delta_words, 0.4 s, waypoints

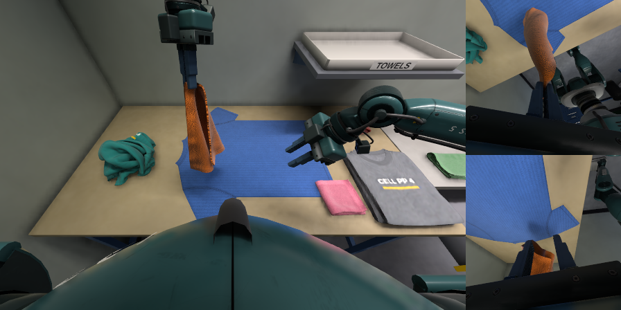R 163 353 292, -49 86 15, 0 17 -98, 34. L -97 183 367, -4 95 -31, 77 -17 -62, 4. Base. Head 0 50. Camera 1423, 0 77 64, 100 0 0

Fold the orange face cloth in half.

R left 11 down 7 away 3 tipaway 1 cw 4 tipleft 7 close 4 L right 3 up 2 ccw 12 close 4 B500500500
